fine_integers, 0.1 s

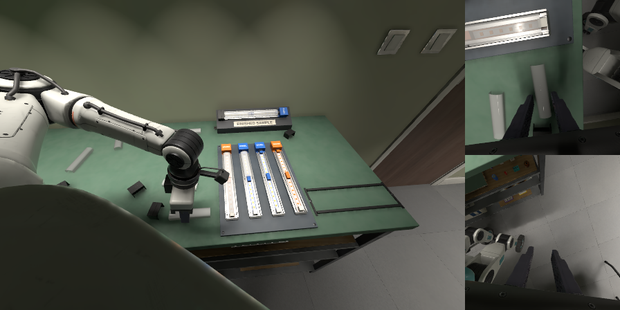R 259 -400 153, 0 0 -100, 8 -100 0, 38. L 263 272 25, -10 14 -98, -82 -57 0, 38. Base. Head 30 46. Camera 140 40 497, 60 35 -72, 50 -87 0
25930,-39982,15298,-31376,-1321,-44,3800,26326,27174,2454,-27015,14227,2450,3792,0,0,0,5236,8022

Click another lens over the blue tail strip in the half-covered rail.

25913,-39996,15259,-31375,-1325,-42,3800,26345,27157,2283,-26997,14234,2388,3792,14,13,2,5229,8021
